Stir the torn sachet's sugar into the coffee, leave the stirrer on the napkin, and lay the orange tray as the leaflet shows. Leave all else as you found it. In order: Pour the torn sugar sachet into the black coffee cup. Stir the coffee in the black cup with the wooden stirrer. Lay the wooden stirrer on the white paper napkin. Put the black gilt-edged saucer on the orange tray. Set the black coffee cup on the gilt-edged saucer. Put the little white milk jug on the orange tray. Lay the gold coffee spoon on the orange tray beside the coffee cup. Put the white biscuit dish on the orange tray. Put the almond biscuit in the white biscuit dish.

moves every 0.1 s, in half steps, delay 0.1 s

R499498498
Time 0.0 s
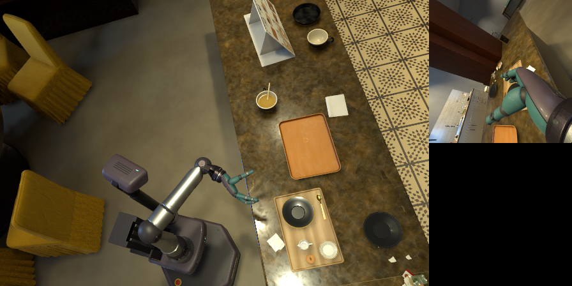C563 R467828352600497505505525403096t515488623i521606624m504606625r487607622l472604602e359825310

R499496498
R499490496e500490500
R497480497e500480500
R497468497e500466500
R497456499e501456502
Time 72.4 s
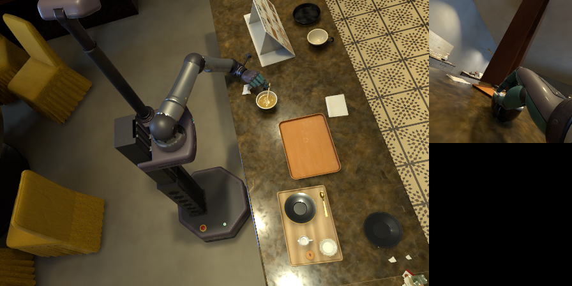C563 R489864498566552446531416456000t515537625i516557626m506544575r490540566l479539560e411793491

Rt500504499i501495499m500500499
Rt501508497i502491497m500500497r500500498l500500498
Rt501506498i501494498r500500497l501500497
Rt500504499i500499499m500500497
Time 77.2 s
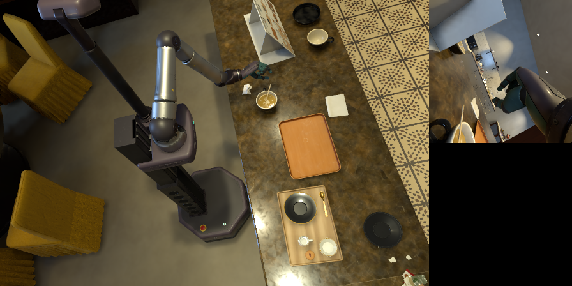C563 R493840497580556479556441559008t515530624i516563625m506544574r490540566l478539559e396748486

R509494467456454521500
R506496466456454521500
R504498464455456521500
R501500468453456522500
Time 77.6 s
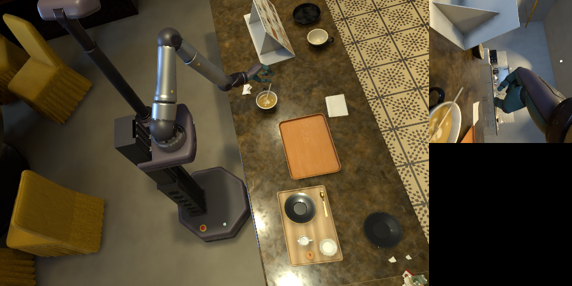C563 R495839492578561486539470587008t515530624i516563625m506544574r490540566l478539559e403736477

R497502469452458520500
R494504472452458520500
R490508478449460517500
R486510486446462516500
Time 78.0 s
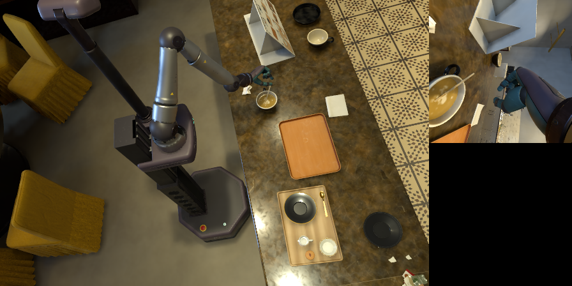C563 R495840487574565486521497598008t515530624i516563625m506544574r490540566l478539559e408729470

R482514496445466512500
R476516509441470509500
R472520523439476504500
R467524538437482502500
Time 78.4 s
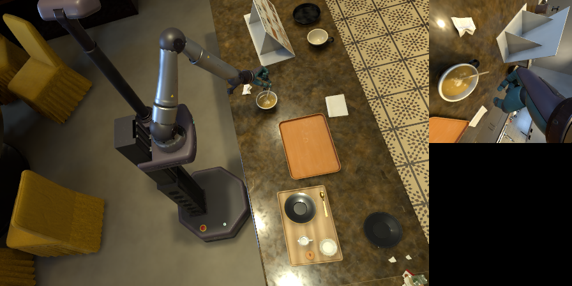C563 R492843486573565478497535594008t515530624i516563625m506544574r490540566l478539559e409725464

R465526549435488499500
R465530556434494499500
R467532560433500498500
R469536561434506499500
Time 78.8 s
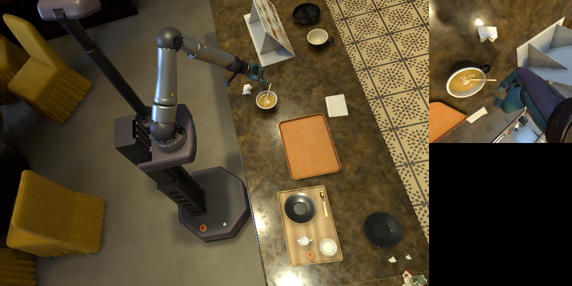C563 R487847493575554463491564576008t515530624i516563625m506544574r490540566l478539559e406729470

R472540557436510501500
R477546552443512502500
R487548533454510502500
R497546514468508501500
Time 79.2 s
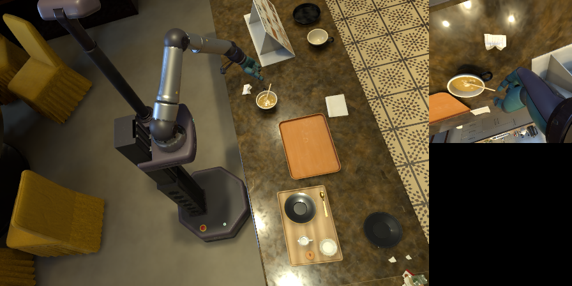C563 R483854503574536442494588547008t515530624i516563625m506544574r490540566l478539559e408743480

R503530501481506501500
hold
hold
R499498496
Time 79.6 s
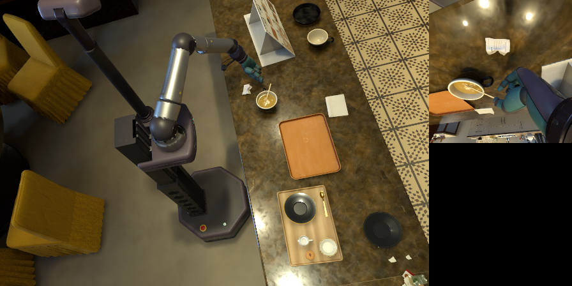C563 R483860505571527435495594533008t515530624i516563625m506544574r490540566l478539559e410755485

hold
hold
hold
hold
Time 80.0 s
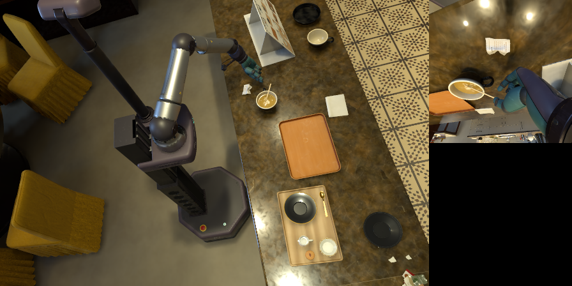C563 R483860505571527435495594533008t515530624i516563625m506544574r490540566l478539559e410755485

R509506490500504500500
R517512483500506500500
R527520475501510502500
R530520472501510502500
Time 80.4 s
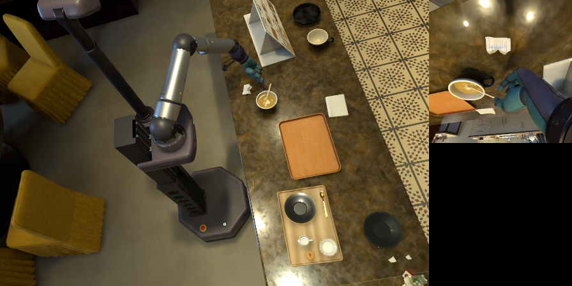C563 R484861503569527433495594533008t515530624i516563625m506544574r490540566l478539559e413757485

R529518470500508500500
R529516470
R522512473500502500500
R516506479
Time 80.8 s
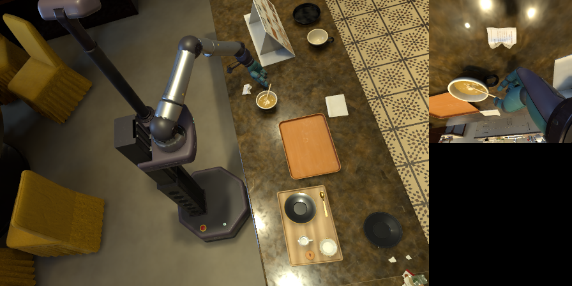C563 R489864499566527430496594533008t515530624i516563625m506544574r490540566l478539559e416759484

R508502486
hold
hold
hold
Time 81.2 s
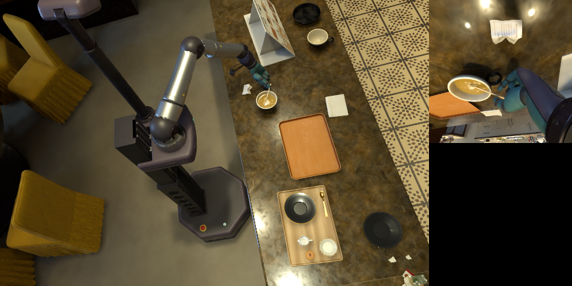C563 R492865497566528430496594533008t515530624i516563625m506544574r490540566l478539559e418760484

Rt500504500i500495500
hold
Ri500494500
Rt501503501i501494500
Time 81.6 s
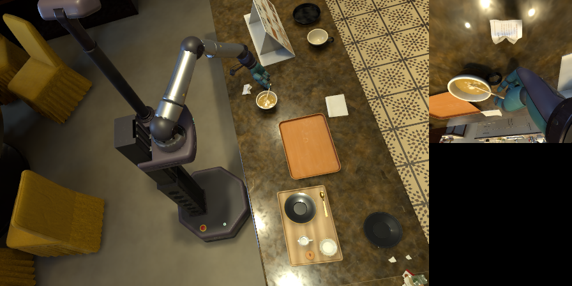C563 R492865497566528430496594533003t515533624i516559626m506544574r490540566l478539559e418760484

Rt500503501i501494500
Rt500504500i501494499
Rt500506500
Rt500506500i500498500
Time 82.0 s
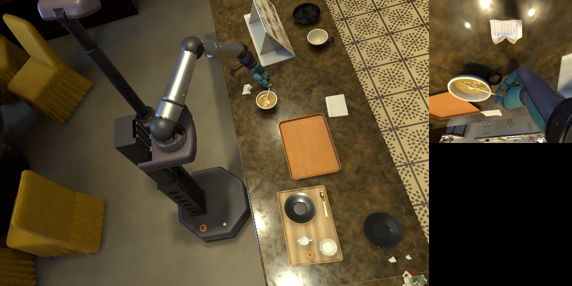C563 R492865497566528430496594533000t515537625i517552625m506544574r490540566l478539559e418760484

Rt500503499i500498499
Rt501506497i501492497m500500497r500501498l501500498
Rr500500497
Rt501508498i501492498m500500497l501500497
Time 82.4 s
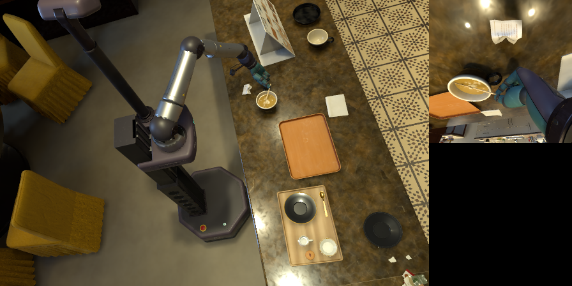C563 R492865497566528430496594533000t515538625i517551625m506544573r490540565l479539559e418760484

Rt501508498m500500497r500500497
Rm500500497r500500497l500500498
Rm500500497r500500497l500500498
hold
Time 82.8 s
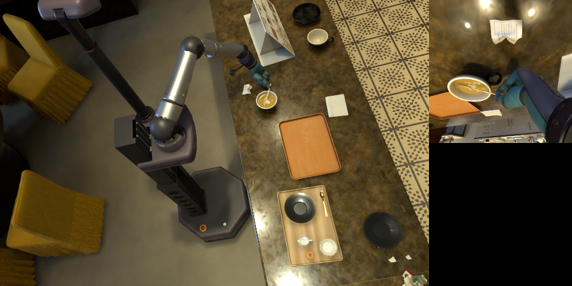C563 R492865497566528430496594533000t515538625i517551625m506544569r491540561l479539555e418760484

Rm500500497r499501498l500501498
hold
R497494497504500499500
R495484498513496500500m500501499r500501499l500501499
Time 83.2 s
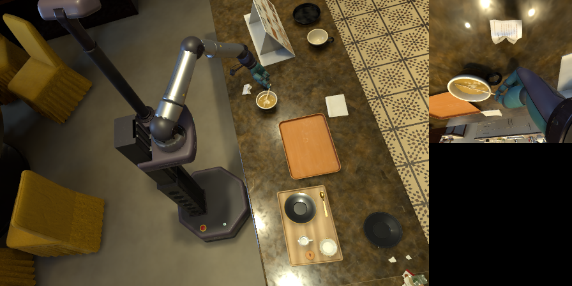C563 R492865497566528430496594533000t515538625i517551625m506544566r490541559l479540553e418760484

R491472499523492498500
R489462498533486498500
R486460497540484498500
R485460493542484499500
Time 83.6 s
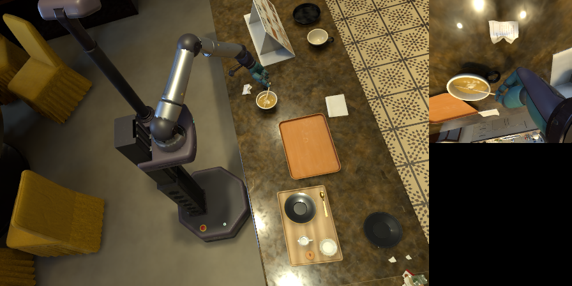C563 R491862497569534436495590543000t515538625i517551625m506545565r490541558l478541552e416752481

R486462490544484498500
R489466487544482498500
R487470483544482496500
R489472481544482496500
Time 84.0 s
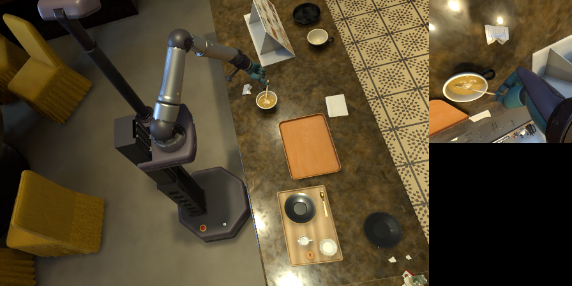C563 R489856497575548454491576564000t515538625i517551625m506545565r490541558l478541552e411738475

R488474479544482496500
R489476476544482498500
R489480472544484498500
R493482471546484498500
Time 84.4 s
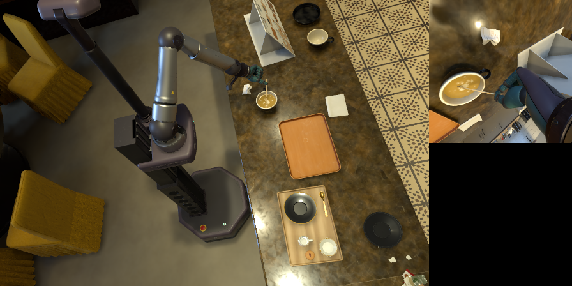C563 R487852494579557479483555582000t515538625i517551625m506545565r490541558l478541552e404733474

R494486468545482496500
R496488465545482496500
R497492465544482496500
R503494469542484497500
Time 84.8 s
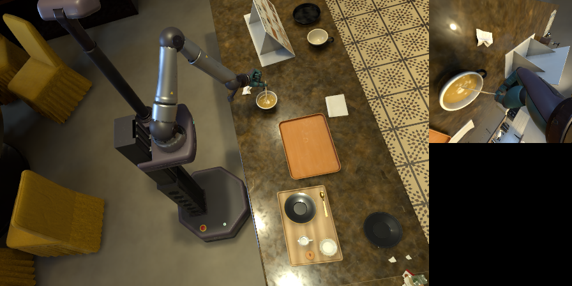C563 R487850491581559500476534591000t515538625i517551625m506545565r490541558l478541552e407733474

R507496467533486498500
R509498462521492499500
R495498459
R465498468
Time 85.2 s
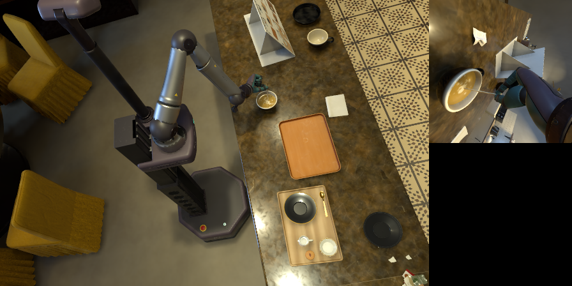C563 R488849486581556518468516594000t515538625i517551625m506545565r490541558l478541552e418737471

R442498494
R445498540
R479500568
R533500571
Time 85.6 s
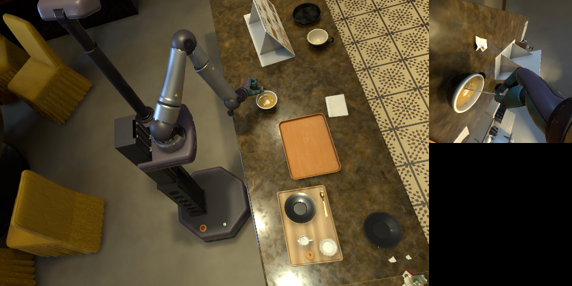C563 R481849484581556519468514594000t515538625i517551625m506545565r490541558l478541552e416736471

R574498536
R588498478e551520487
R561498430
R505498406
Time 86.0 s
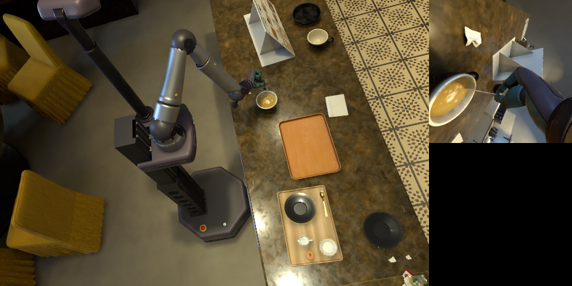C563 R491850491581556519468515594000t515538625i517551625m506545565r490541558l478541552e420738471

R450498423
R410498470
R411498525
R448498573
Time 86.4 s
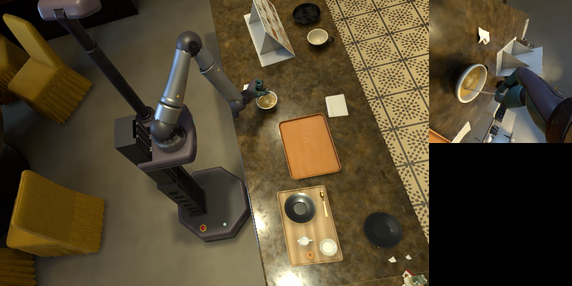C563 R484849480581556519468514594000t515538625i517551625m506545565r490541558l478541552e418736470

R501500587
R559498565e503514507
R585498517e535520496
R579498455e553518482
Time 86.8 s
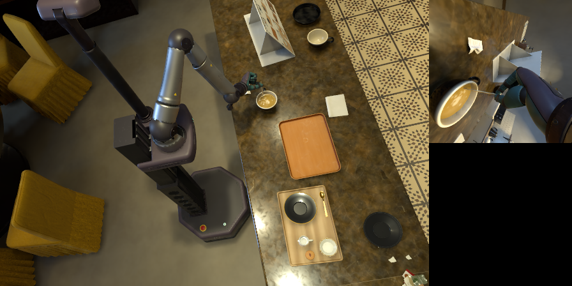C563 R483849493581556519468515594000t515538625i517551625m506545565r490541558l478541552e415736472

R541498416e551510477
R481498409e525498482
R431498436e494490496
R405498493
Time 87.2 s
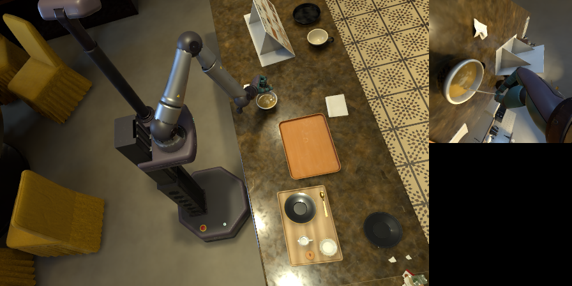C563 R491850481581556519468515594000t515538625i517551625m506545565r490541558l478541552e422737469

R421498547
R470498584
R525500583
R573498547
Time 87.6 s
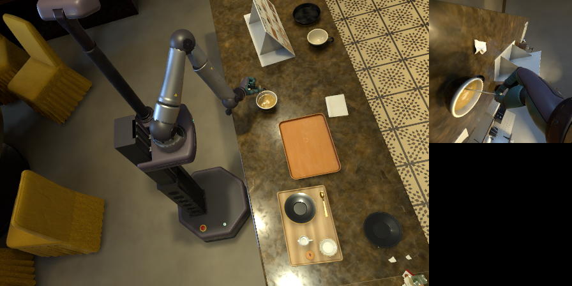C563 R479849487581556519468515594000t515538625i517551625m506545565r490541558l478541552e415735471

R588498495
R568498436
R519498409e541508478
R458498416e511496489
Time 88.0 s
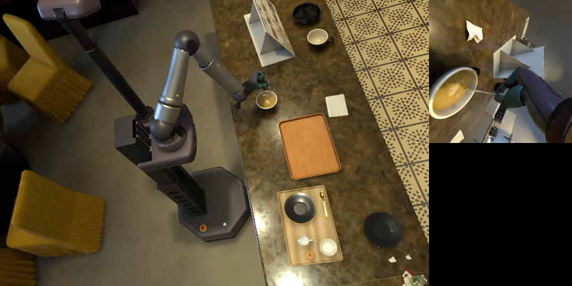C563 R492850490581556519468515594000t515538625i517551625m506545565r490541558l478541552e421737469

R417496456e478488504
R408498516e453484516
R436498563e445488523
R492500586
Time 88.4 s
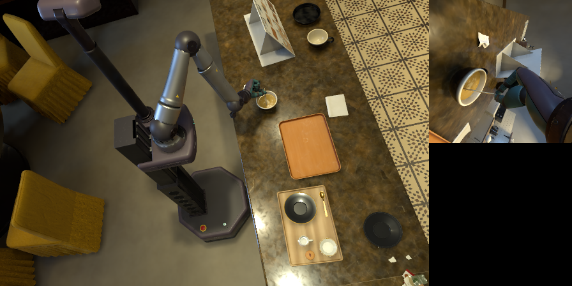C563 R483849481581556519468514594000t515538625i517551625m506545565r490541558l478541552e419735469

R545498575
R585498526
R585498470
R551498419
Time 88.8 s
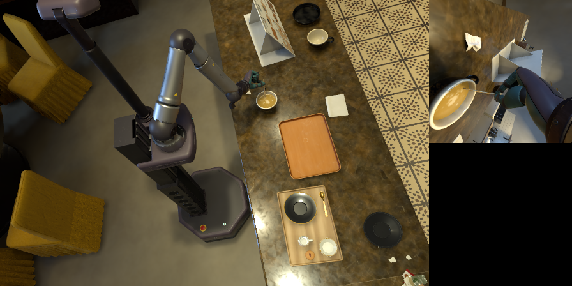C563 R486849494581556519468515594000t515538625i517551625m506545565r490541558l478541552e417736471

R495498408
R437498430
R409498479e467488510
R416498538e445488523
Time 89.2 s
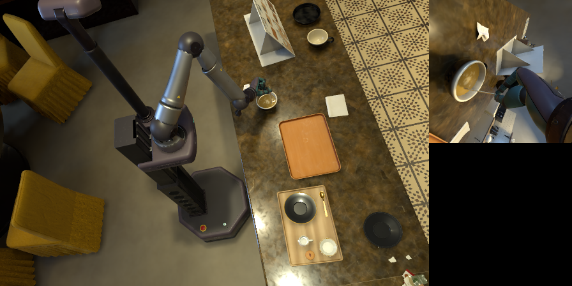C563 R490849480581556519468514594000t515538625i517551625m506545565r490541558l478541552e423736467

R456498576e446494527
R515498586
R565498559
R589498503
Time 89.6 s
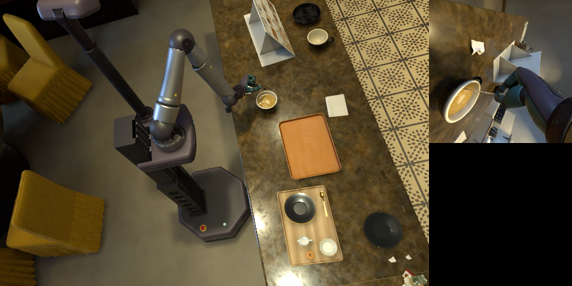C563 R482849492581555519468515594000t515538625i517551625m506545565r490541558l478541552e416735471

R575498450
R528498410
R471498412
R421498449
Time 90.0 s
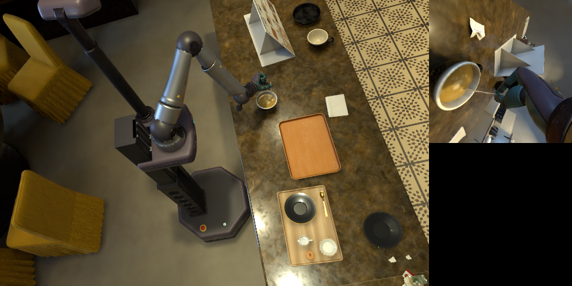C563 R493849486581556519468515594000t515538625i517551625m506545565r490541558l478541552e423736467

R406498501
R430500558e444490527
R478500583e454498526
R539500580e489510515
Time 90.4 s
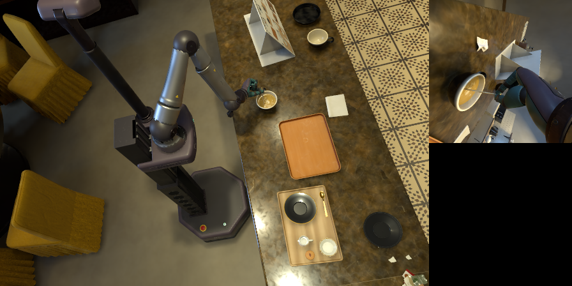C563 R480849483581556519468515594000t515538625i517551625m506545565r490541558l478541552e419734468

R577498539e523516498
R588496480
R559498435
R500498427
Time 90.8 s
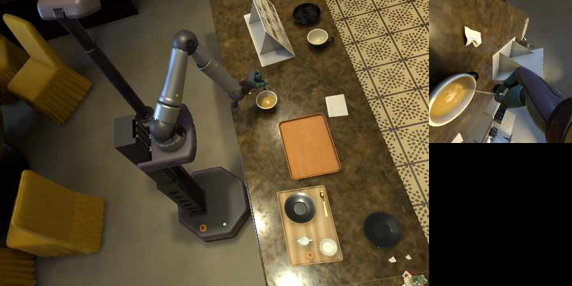C563 R490849493581556519468515594000t515538625i517551625m506545565r490541558l478541552e420736469

R456498450
R450496493
R468498518
R489500521
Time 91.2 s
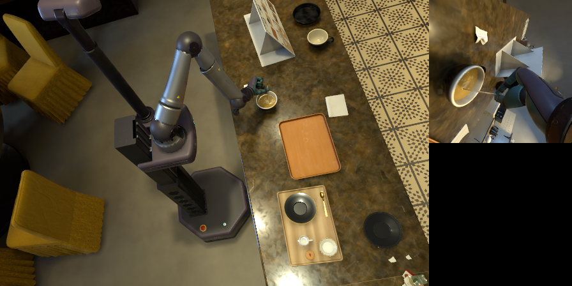C563 R487849484581556519468515594000t515538625i517551625m506545565r490541558l478541552e421735467

hold
hold
R497498497
hold
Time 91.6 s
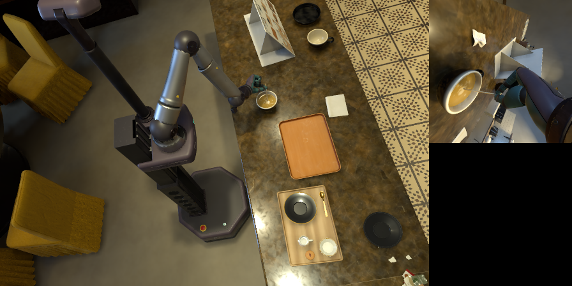C563 R486850486581556519468515594000t515538625i517551625m506545565r490541558l478541552e420735468

hold
hold
R488498485
R476498477
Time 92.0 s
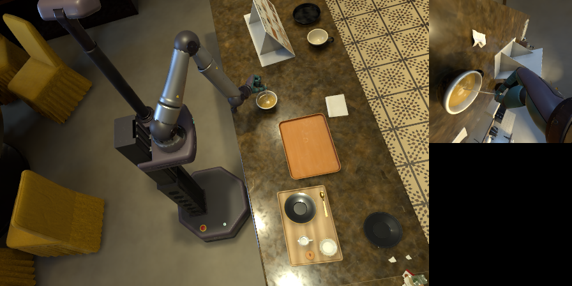C563 R486849487581556519468515594000t515538625i517551625m506545565r490541558l478541552e420735468

R463498499
R465498532
R501498559
R545498556e500512511
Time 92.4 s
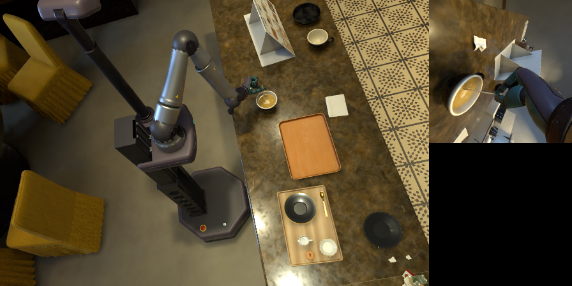C563 R481849488581556519468515594000t515538625i517551625m506545565r490541558l478541552e417734469

R576498510
R576500457
R534498415
R480498407t502508498r500501499
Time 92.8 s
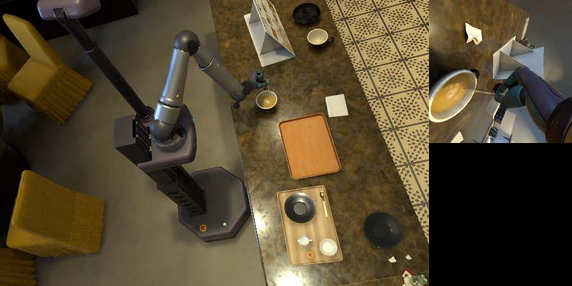C563 R491849491581556519468515594000t515538625i517551625m506545565r490541558l478541552e421736468

R427498442
R405498493
R425498552
R468498585
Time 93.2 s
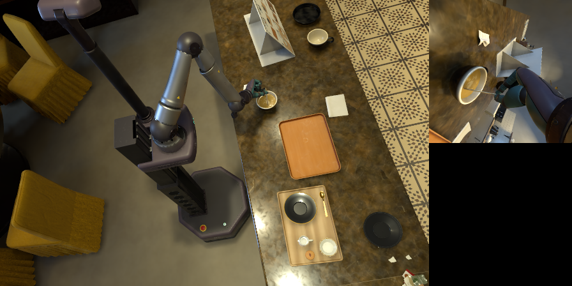C563 R484849480581556519468514594000t515538625i517551625m506545565r490542557l478541552e422734466

R530498580e483508517
R576498548e517518504
R587498487e544520488
R568498436e555514475
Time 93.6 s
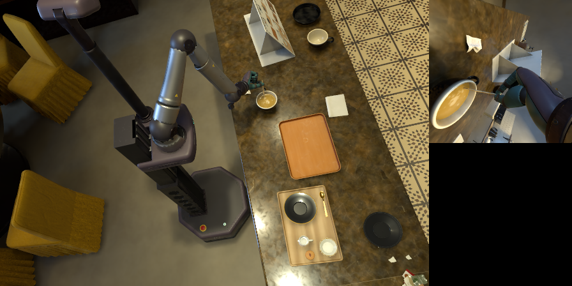C563 R487849494581556519468515594000t515538625i517551625m506545565r490542557l478541552e420735468

R512498408e538502475
R457498414e513494484
R415498462e477486502
R408498516
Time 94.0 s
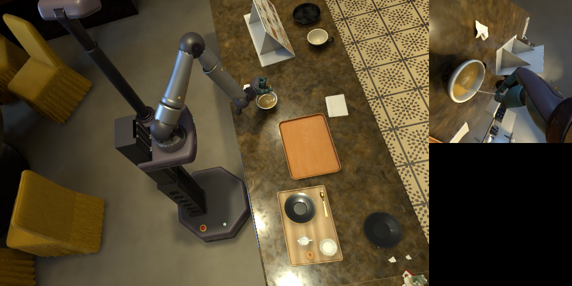C563 R489849480581556519468514594000t515538625i517551625m506545565r490542557l478541552e424734465

R443498569
R491500591
R549498569
R585498526
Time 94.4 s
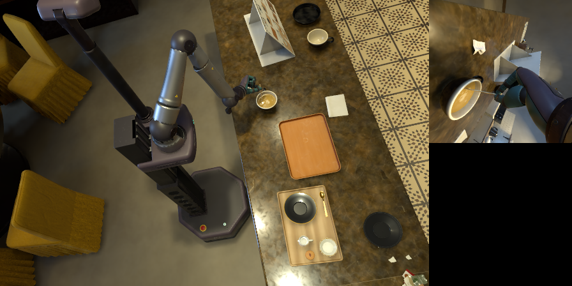C563 R480849489581555519468515594000t515538625i517551625m506545565r490542557l478541552e417733468

R582498463
R551498419
R489498408
R435498430e498492494
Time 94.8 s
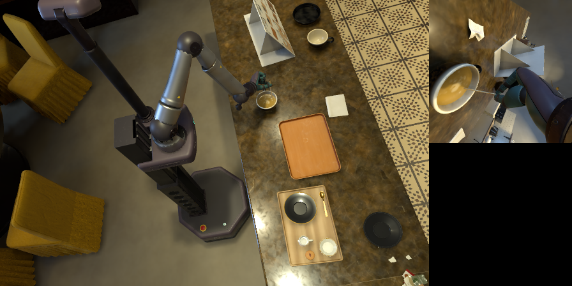C563 R493850488581556519468515594000t515538625i517551625m506545565r490542557l478541552e424735465

R409498485e465488515
R415498541
R463500578
R515500586500500500500
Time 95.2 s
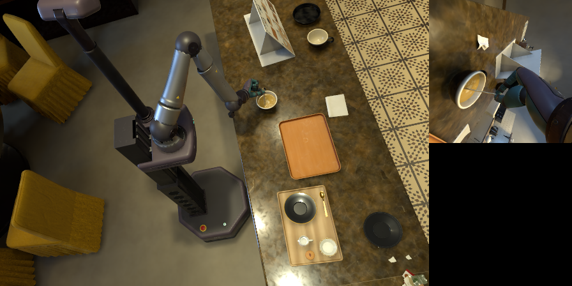C563 R480849484581556519468515594000t515538625i517551625m506545565r490542557l478541552e419733467

R569498553
R591498502
R571498443
R527498408
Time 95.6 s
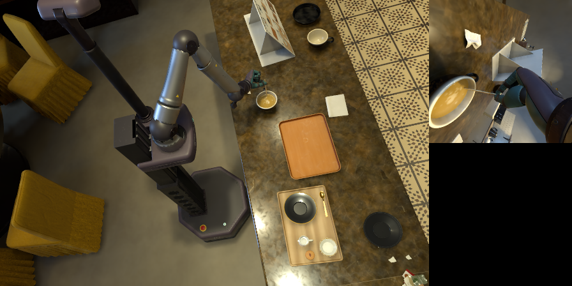C563 R491850492581556519468515594000t515538625i517551625m506545565r490542557l478541552e424735466

R466496415
R420496447e483488500
R409498509
R428500559
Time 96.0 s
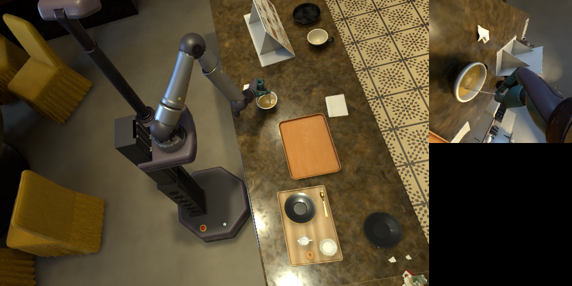C563 R485849480581556519468514594000t515538625i517551625m506545565r490542557l478541552e423733464

R485500585
R539498580
R580498532
R588498480
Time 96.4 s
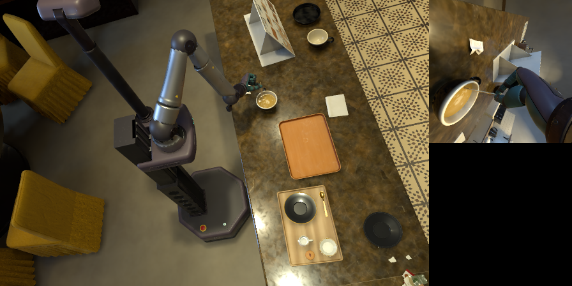C563 R482849492581555519468515594000t515538625i517551625m506545565r490542557l478541552e419733467

R555498426
R505498404
R444498425
R410498470e471486509
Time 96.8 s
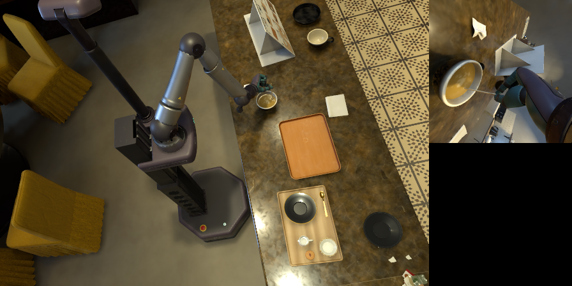C563 R493850484581556519468515594000t515538625i517551625m506545565r490542557l478541552e426734463

R414498532e450488527
R447498575
R508498584
R559500565
